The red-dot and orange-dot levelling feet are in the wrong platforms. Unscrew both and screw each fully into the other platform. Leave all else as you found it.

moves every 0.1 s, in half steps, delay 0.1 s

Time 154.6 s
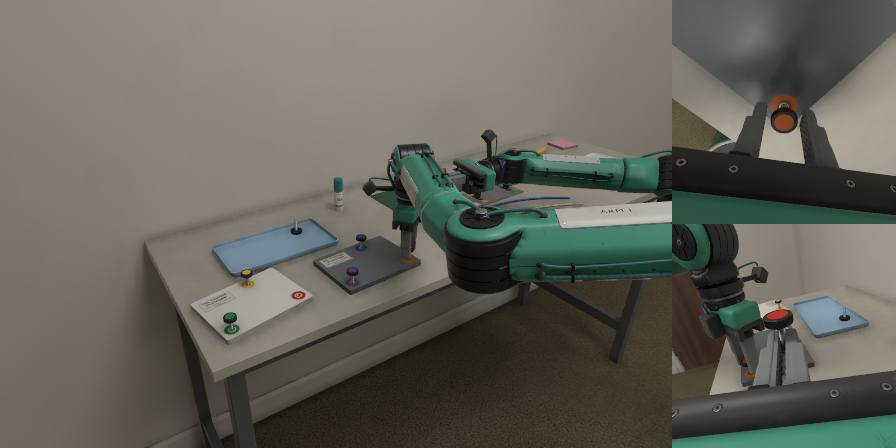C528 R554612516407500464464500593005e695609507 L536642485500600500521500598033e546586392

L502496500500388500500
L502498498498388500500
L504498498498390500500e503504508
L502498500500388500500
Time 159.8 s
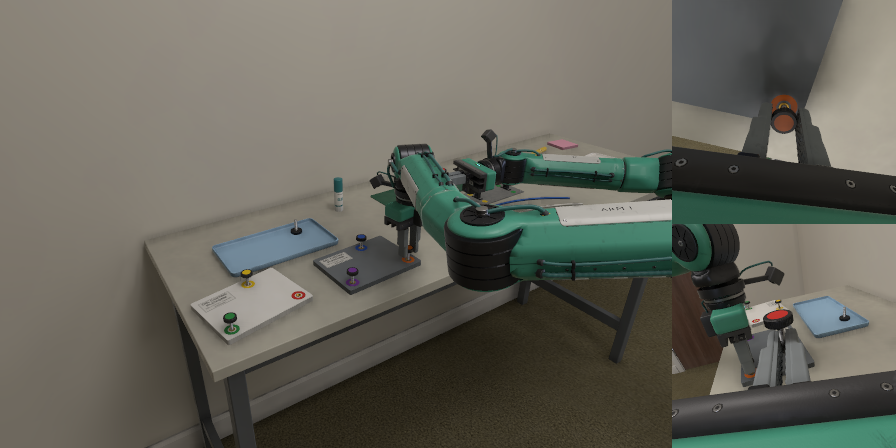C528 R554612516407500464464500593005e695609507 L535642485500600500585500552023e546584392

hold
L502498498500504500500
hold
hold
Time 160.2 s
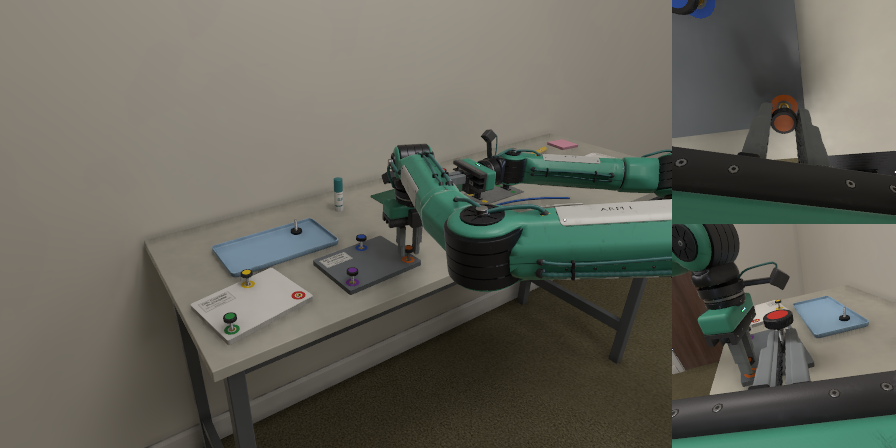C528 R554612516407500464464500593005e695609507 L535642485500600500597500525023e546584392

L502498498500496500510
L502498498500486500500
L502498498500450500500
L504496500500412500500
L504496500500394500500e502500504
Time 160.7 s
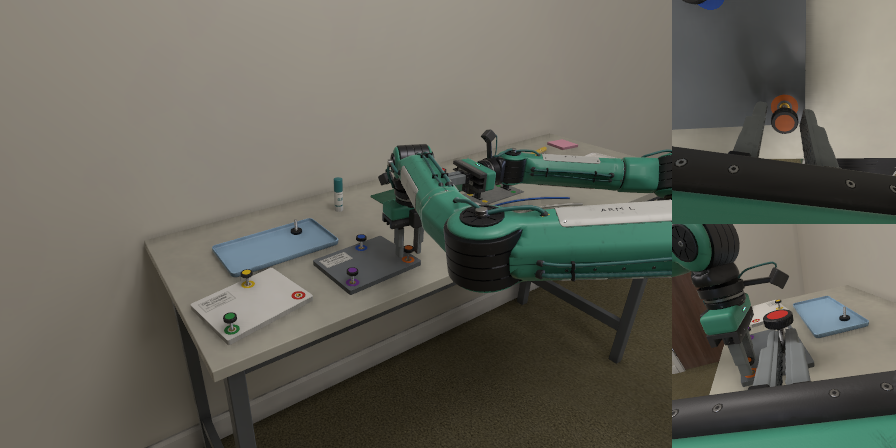C528 R554612516407500464464500593005e695609507 L535643485500600500587500549033e546585392

L502496500500392500500
L502496498500392500500
L504500498498392500500
L502498500498392502500
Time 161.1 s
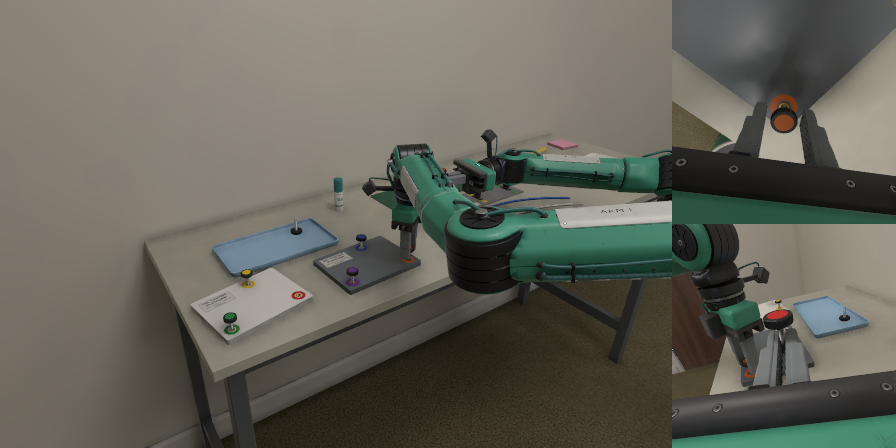C528 R554612516407500464464500593005e695609507 L536642485501600500534500594033e546585391

L502496500500392502500
L502496498500392500500e502502504
L502498498500392500500
L502496500500392500500
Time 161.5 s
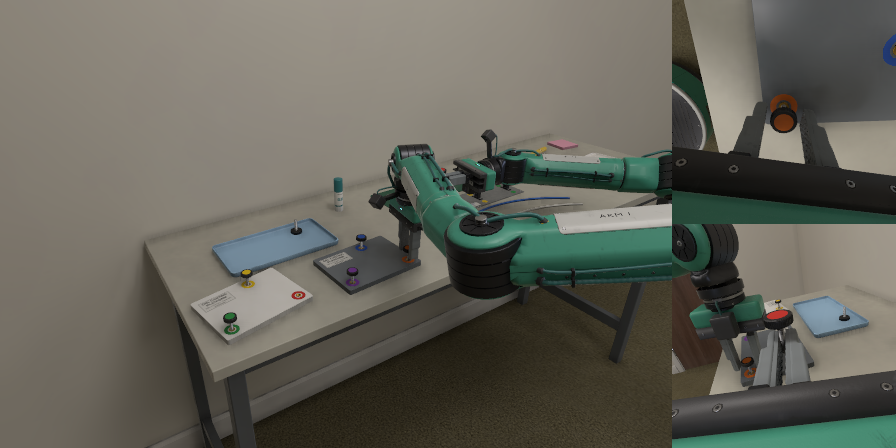C528 R554612516407500464464500593005e695609507 L535643485500600500456500590033e546587392

L504498498500394500500
L502498498500392500500
L504498498500392500500e503508510
L504498500500392500500
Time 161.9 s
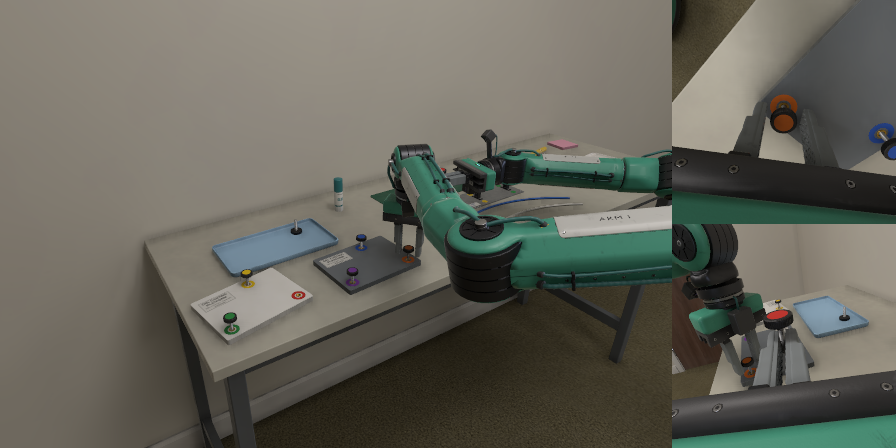C528 R554612516407500464464500593005e695609507 L535642485500600500405500530033e546589391

L502496500500392500500
L502498498498392500500e503506508
L502496498500392500500
L502496500500394500500
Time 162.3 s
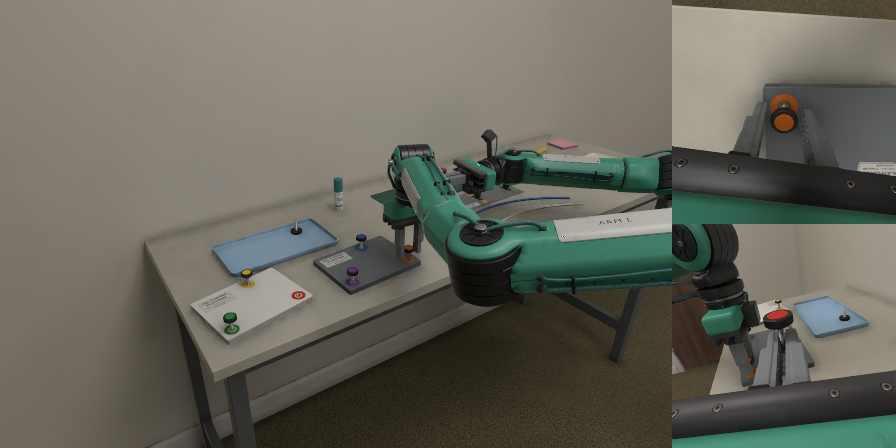C528 R554612516407500464464500593005e695609507 L536643485500600500413500451033e547590392

L502498498500392500500
L502498498500392500500e503508506
L502496498500392500500
L502496498500392500500
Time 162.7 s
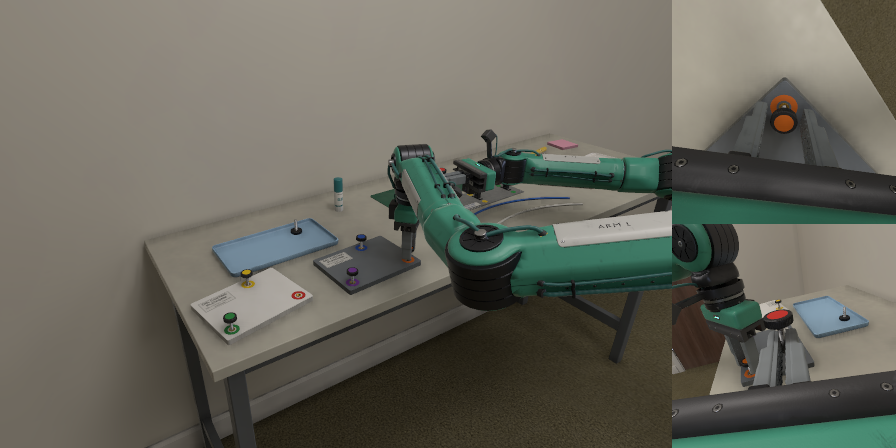C528 R554612516407500464464500593005e695609507 L535642485500600500484500401033e547592392

L502498500500398500500
L502498500500438500500
L504498500500478500500
hold
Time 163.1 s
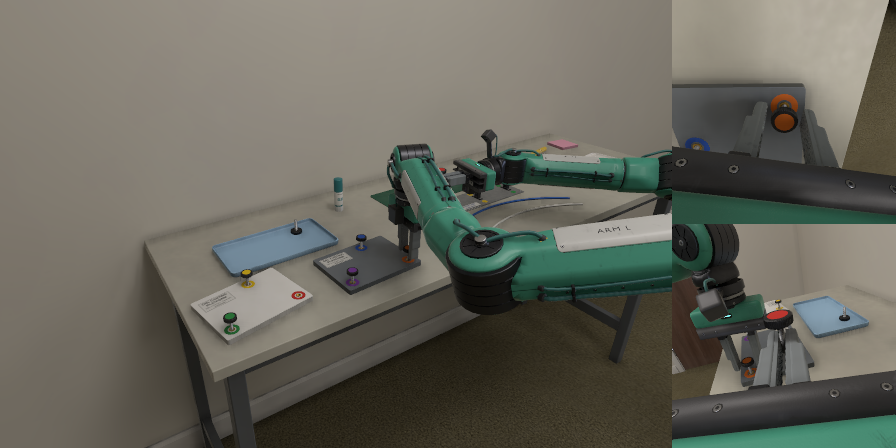C528 R554612516407500464464500593005e695609507 L535642485500600500540500408033e548594392

L502498498500500500497
L502496498500500500496
hold
L502498500500500502497
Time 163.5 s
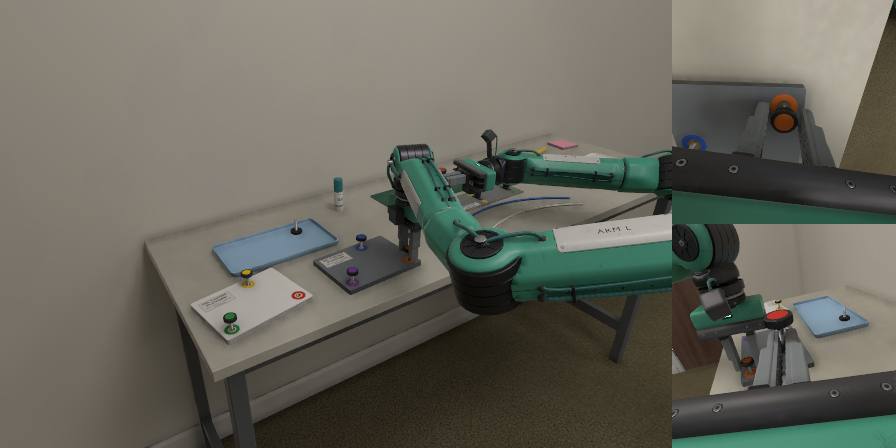C528 R554612516407500464464500593005e695609507 L535642485500600500542500409029e548594392

L502498500
L504498498500502500497
L504496498
L502496498500500500497
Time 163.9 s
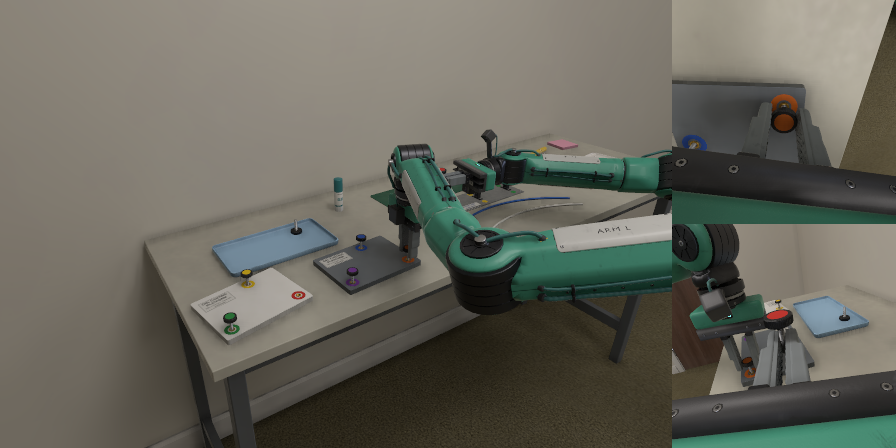C528 R554612516407500464464500593005e695609507 L535643485500600500542500409024e548594392

hold
hold
L502496500500504500496
L502496500500526500509e500490504
L502496498502554500500
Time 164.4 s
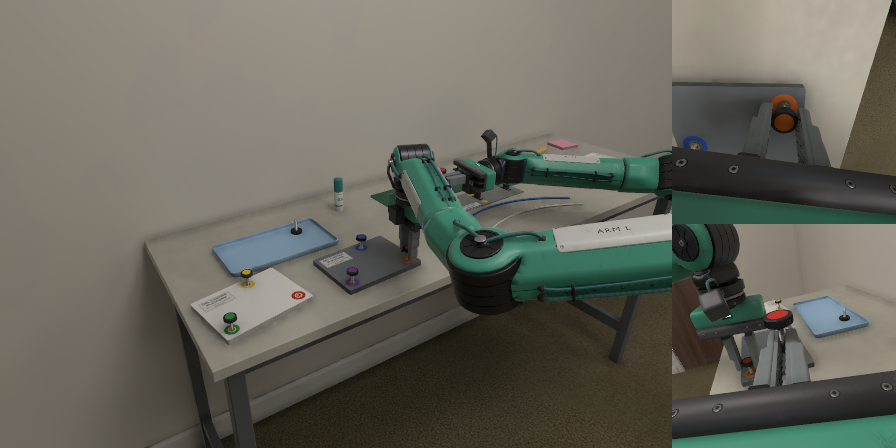C528 R554612516407500464464500593005e695609507 L535643485500600500538500408024e548594392

L502496498502580500500
L502496498500596500500
L502498498500602500500
L502498500500604500500e499490506
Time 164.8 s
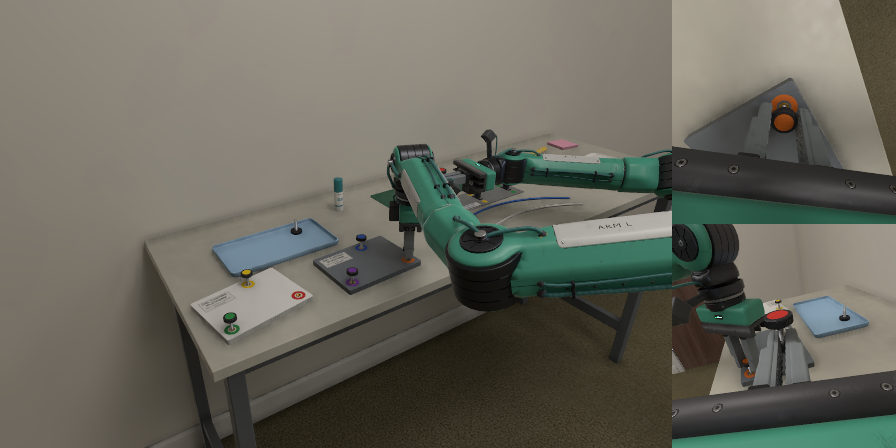C528 R554612516407500464464500593005e695609507 L535643485500600500468500405024e547592392

L502498498500604502500
L502498498502604500500
L502498498500604500500
L502498498500604500500e499490508
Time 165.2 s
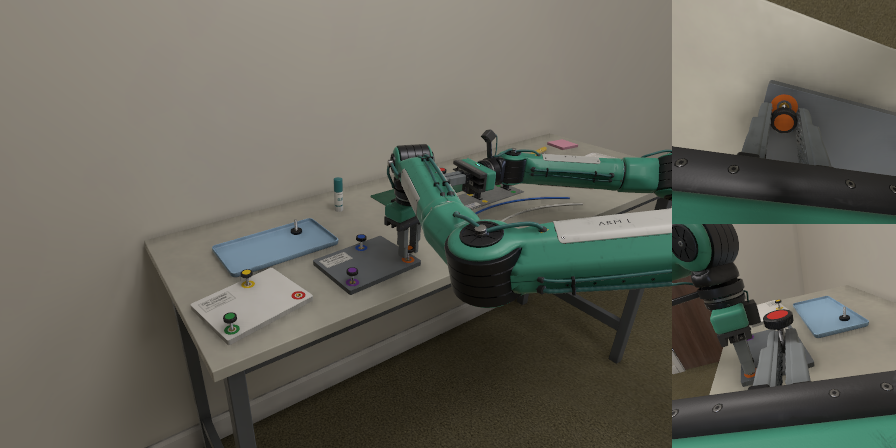C528 R554612516407500464464500593005e695609507 L535643485501600500415501447024e547591392

L504498500500604502500
L502498500500606502500
L504498500500606500500
L502498500502604500500
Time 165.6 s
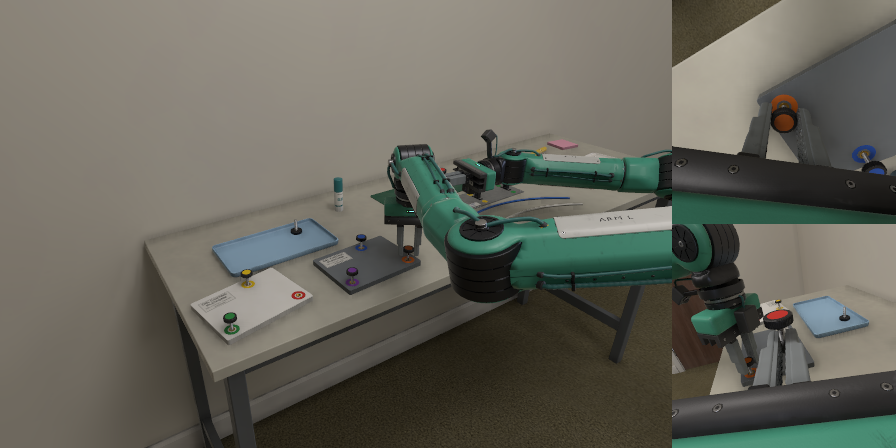C528 R554612516407500464464500593005e695609507 L535643485500600500402500522024e547589392

L502498500502604500500e500490504
L502498498500604500500
L502498498500604500500
L502498498500604500500
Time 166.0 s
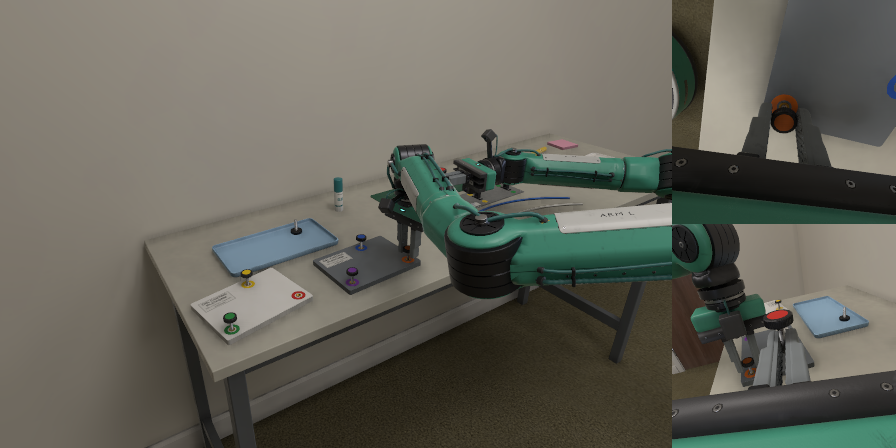C528 R554612516407500464464500593005e695609507 L535643485500600500455500589024e546587392

L502498500502604500500
L504498500502604500500e499492506
L504496500502604502500
L502496498500604502500
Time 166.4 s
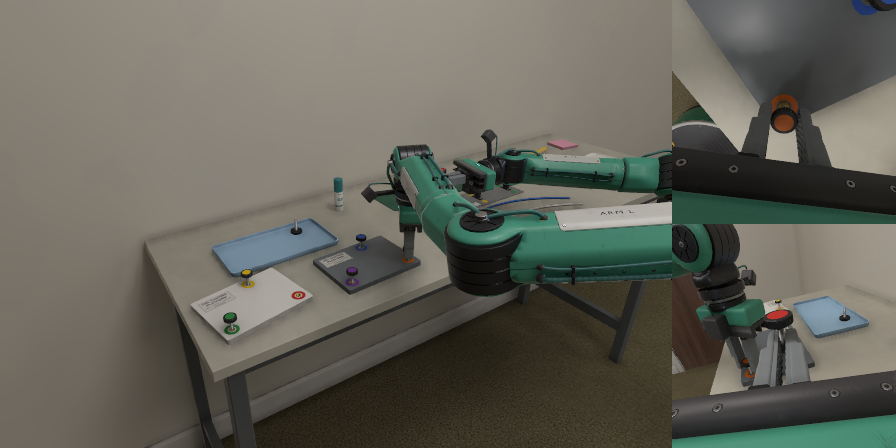C528 R554612516407500464464500593005e695609507 L536643485501600500520500598024e546586392

L502496500500606500500
L502496500502598500500
L502496500502562500500
L502496498500522500500
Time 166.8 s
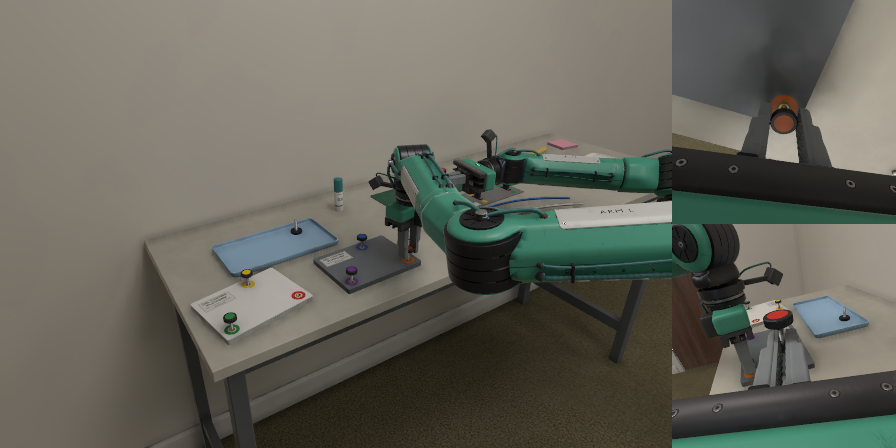C528 R554612516407500464464500593005e695609507 L535643485500600500582500558024e546585392

L502496498500504500500
hold
L504496500500500500504
Le501494508
L502496500500502500500
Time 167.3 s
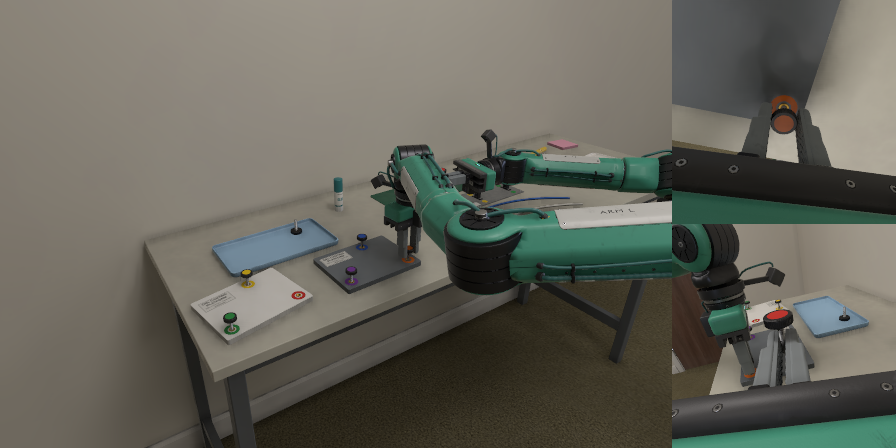C528 R554612516407500464464500593005e695609507 L536643485500600500582500557023e546585392

L502496498500510500500
L504496498500518500500
L504498498500514500500
hold
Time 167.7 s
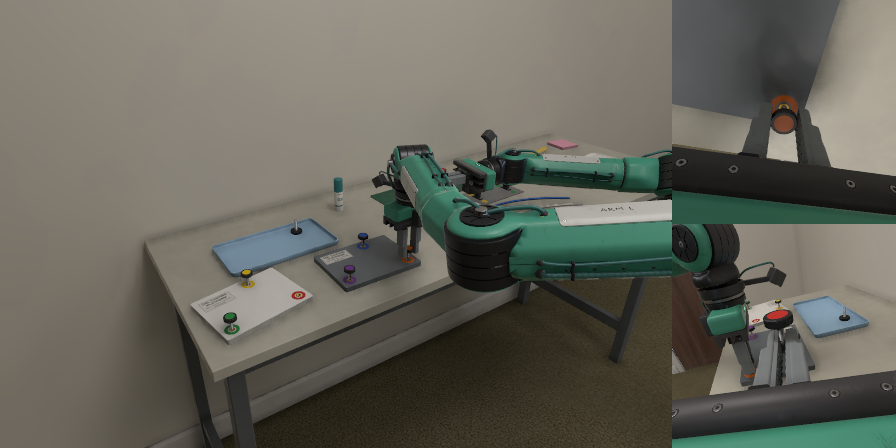C528 R554612516407500464464500593005e695609507 L535643485500600500586500551023e546584392

hold
L502496498500500500517
hold
hold
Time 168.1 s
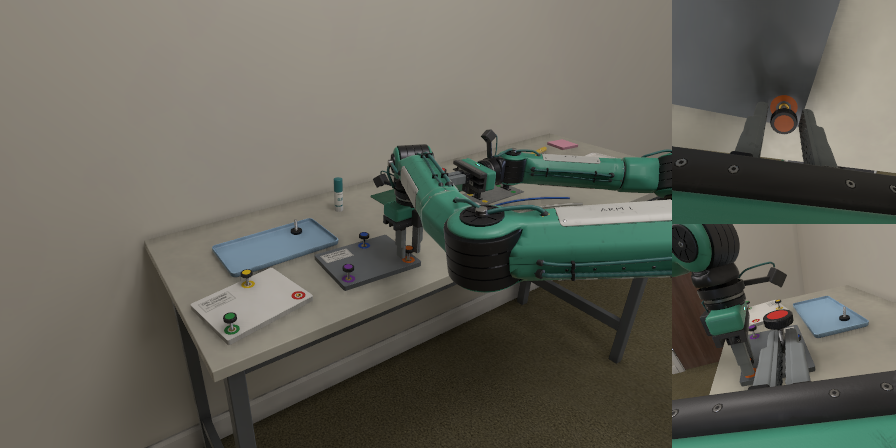C528 R554612516407500464464500593005e695609507 L535643485500600500587500549040e546584392

L502498500
L502496500
L504482498500490500500
L504462498500476500500
L504436500500464502500
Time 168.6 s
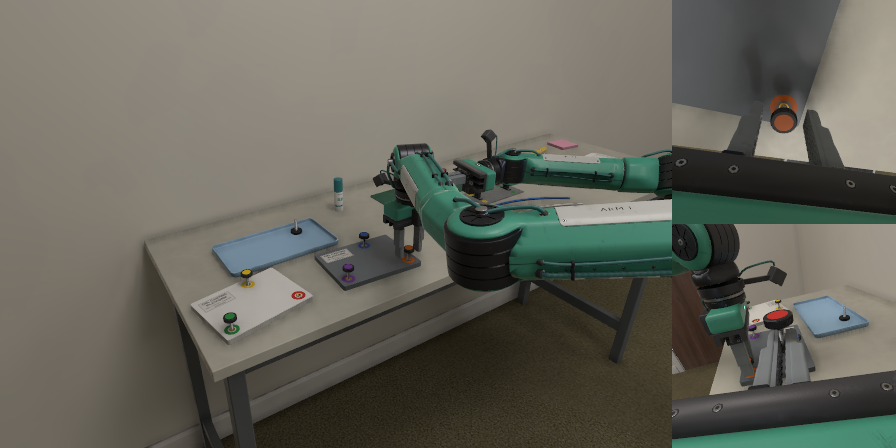C528 R554612516407500464464500593005e695609507 L536641485500600500586500552040e546584392

L505412505500458502500
L509396509500454500500
L514392516500452500500e503458529
L519394524500452500500
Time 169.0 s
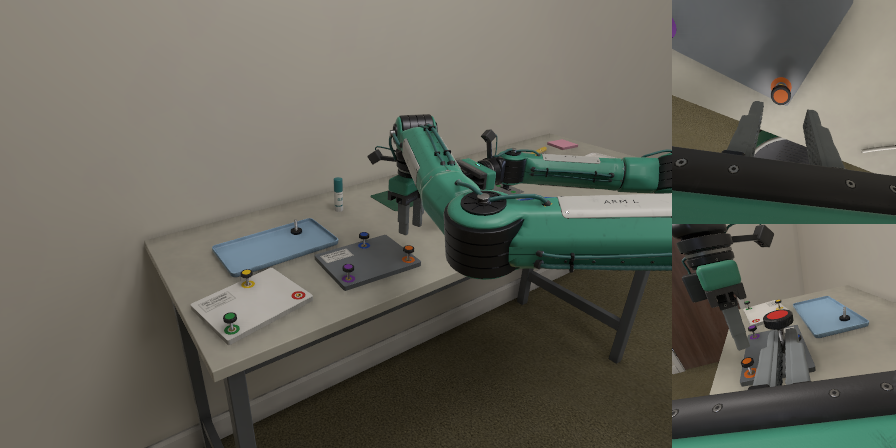C528 R554612516407500464464500593005e695609507 L536625486500600500566500575040e545579393

L528398536500454500500
L536408551500454500500
L547424564498454500500
L556448575498454500500
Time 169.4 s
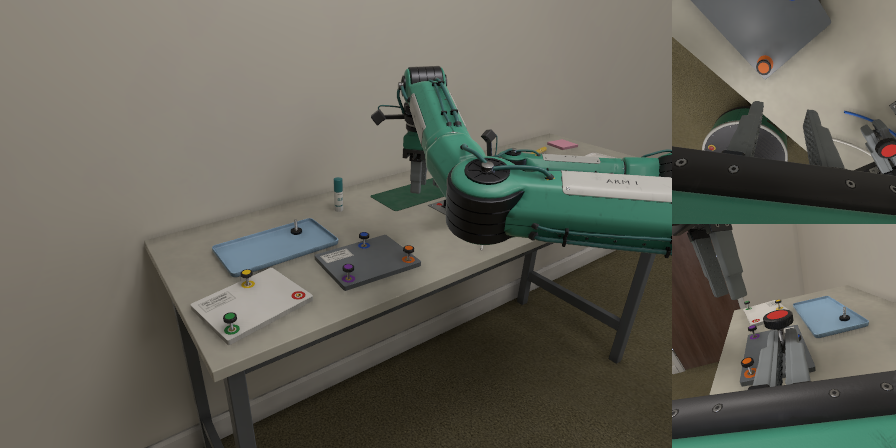C528 R554612516407500464464500593005e695609507 L543601496500600500532500595040e549568407

L561472584500452500500e542478590
L559502581500452500500
L552524573500452500500
L537544547500454502500
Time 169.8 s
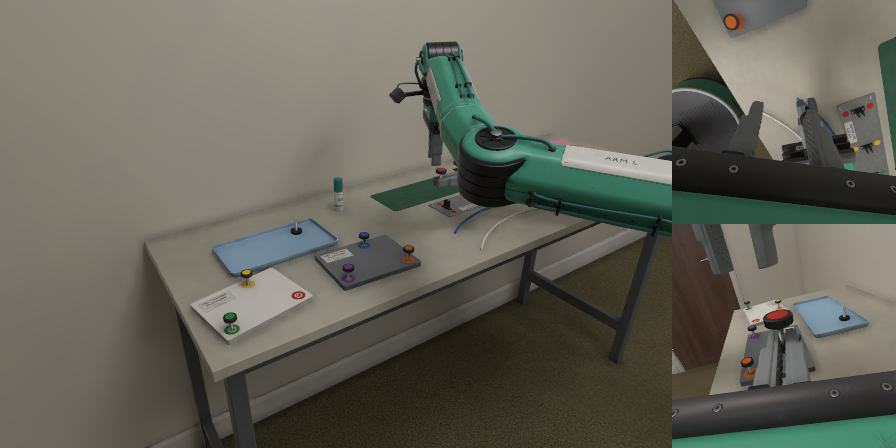C528 R554612516407500464464500593005e695609507 L553597511500600500501500600040e556565420

L520550522500456502500
L507542507502464500500
L504528500502474500500
L504514498500486500500
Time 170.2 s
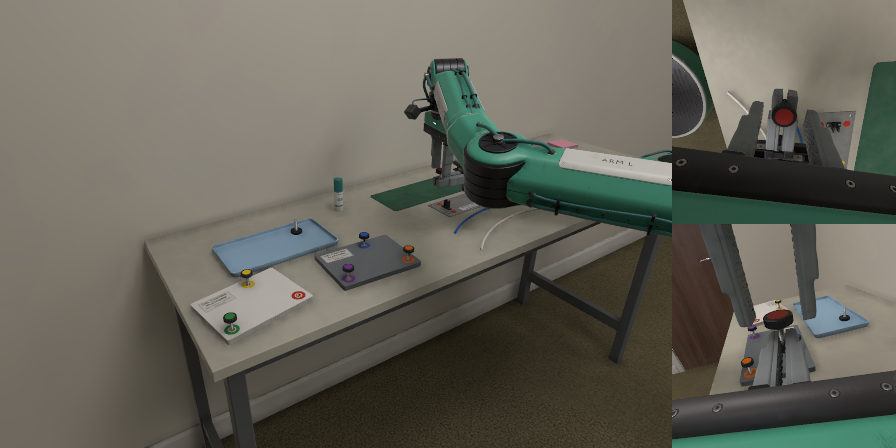C528 R554612516407500464464500593005e695609507 L558607518500600500469500595040e559570426

hold
hold
hold
hold
